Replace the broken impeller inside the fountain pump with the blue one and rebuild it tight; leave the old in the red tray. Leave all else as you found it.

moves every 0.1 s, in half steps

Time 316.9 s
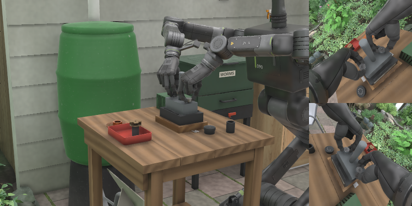C516 R520603662515598492452500412017t516530624i524562625m507563625r490543556l478542551e522548767 L532602641497598517598500520017t516470624i524437625m506439625r490457556l478458551e622546591

R501498504500566500500e504470483 L500500502500566502500
R501498504500562500500 L500500502500560500500
R501498504500552500500 L500500502500552500500
R501498504500542500500 L500500502500542500500
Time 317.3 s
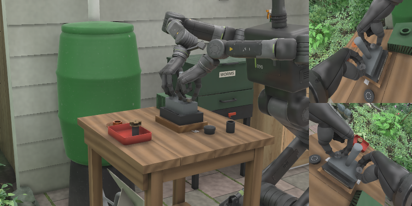C516 R520603662511598486421500438017t516530624i524561625m507563625r490543556l478542551e522544763 L532602641503599517598500480017t516470624i524437625m506438625r490457556l478458551e623550589

R501498504502530500500 L502500502500532500500
R501498504502516500500 L502500502500518500500
hold
hold
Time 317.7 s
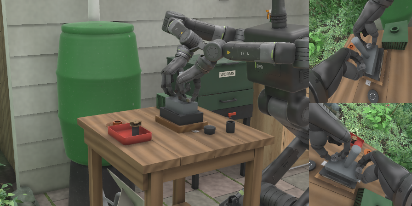C516 R520603662509598485413500450017t516530624i524561625m507563625r490543556l478542551e522543760 L532602641506598516594500466017t516469624i524437625m506438625r490457556l478458551e622553589

hold
Rt500509498i499496499m500495498 Lt499492498i499505499m500504499
R500496502500498500500t500499500i500499500m500499500 L505498503502498500500t500499500i500501500m500501500
R501496504495488497500i500501500m500501500 L504498501506488499500t500501500i500499500m500499500
R501498504491476494500t500499500i500502500m500502500 L504498501511476496500t500502500i500499500m500499500
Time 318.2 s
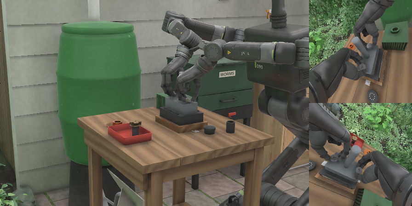C516 R520602662510598484415500448020t516528625i524562626m507564626r490543556l478542551e522544761 L532602641505598518595501469020t516471625i525435626m506437626r490457556l478458551e623553589

R501498504488460490500t500499500i500503500m500502500e498522547 L504500501515460495500t500502500i500498500m500498500e515486495
R498498502487448488500t500498500i500502500m500503500 L504500501518446496500t500503500i500498500m500498500
R498500500489438486500t500496500i500503500m500503500 L504498499516436501500t500503500i499496499m500495499r500501504l501502502
R498500500489434486500t500498500 L504498499515432501500t500503500i499498499m500495499l500501503
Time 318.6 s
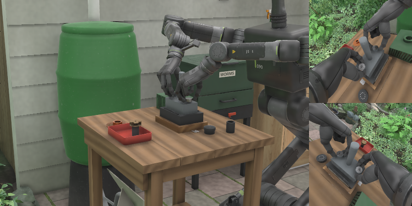C516 R520603663523596482436501423026t516526625i525566626m507567626r490543556l478542551e522549769 L533603641499596530600500502026t515474625i524432626m506433626r490458557l478459552e626550588

R498498498492430491500 L504498501511428502500m500497500r500502507l500502505
R497496497495426497500i500501500m500501500r500499502l500499501 L506498501506424501500l500501504
R501496496498426500500t499500500i499501500r500498503l500498504 L505496503502420500500m500501500r500500503
R503498497500432500500r500497504l501497504 L505496503500420500500r500500502l500500502e447480532
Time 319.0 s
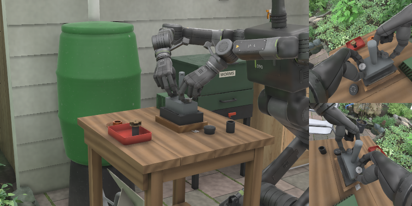C516 R519602662533594493479500402029t516525625i524568626m507569626r490542558l478541552e520558767 L533603641483594530586499550029t515475624i524431625m506430625r490459563l478460557e624547589

R504498499500444500500r500499506l501499505 L503496505500420500500r500500502
R504498499498458500500 L503496505500418500500l501500502
R504498499498474500500r500500504l500500503 L503498505500418500500r500500501e424484555
R502498500500488500500 L503500505500416500500r500500501
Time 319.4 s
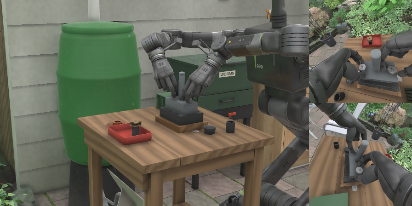C516 R520602662534594502508500400029t515525625i524568626m507569626r490541564l479539557e520562759 L533602641471594519553500585029t515475624i524431625m506431625r490459565l479461559e611544598

Rr500500502l500500502 L503498505498422500500
L503498505500430498500
L503498505500444498500e451500549
L503500503500456498500
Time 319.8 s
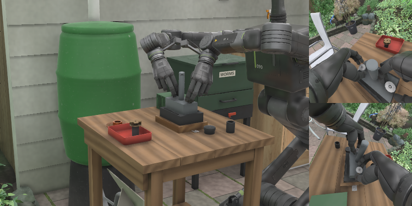C516 R520602662534594504511500401029t515525625i524568626m507569626r490541566l478539559e520562759 L533602641466594501502500600029t515475624i524431625m506431625r490459566l479460559e599543608

L502498502500472500500
hold
hold
hold
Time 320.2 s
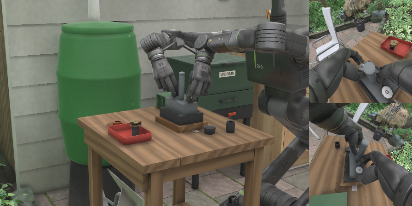C516 R520602662534594504511500401029t515525625i524568626m507569626r490541566l478539559e520562759 L533602641466594496489500599029t515475624i524431625m506431625r490459566l479460559e597543611

hold
Rt500501500i500499500m499499500 Lt500499500i500499500
Rt500506500i500494500m499494500 L500498502t500495500i500505500m500505500
Li500509500
R502498500500502500500t500505500i500494500m500494500 L500498502500502500500t500495500i500504500m500505500
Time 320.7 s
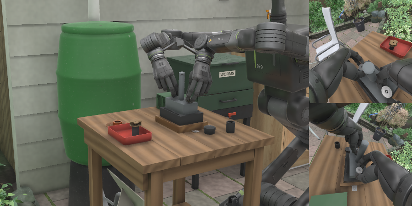C516 R520602662534594503511500401021t515529625i524564626m506565626r490541566l478539559e520562759 L532602642466594497489500599021t515472625i524437625m506435625r490459566l479460559e597543611

R502498500500504500500t500501499i500498499m500498499 L502498500500504500500t499500500i500504500m500505500
R502498502500510500500t500508498i499496499m500496498r500500499l501500499e500490510 L502500500500510500500t500497499i500501500m500501500
R503498503500520500500t501515496i499493498m500493497r500500497l501500497 L502500498500520500500t501490497i499505499m500503498r500500498l500500499
R503498503500536500500t502518494i499492497m500491496 L502498498500534500500t501486496i499506498m500504497r500500497l500500497
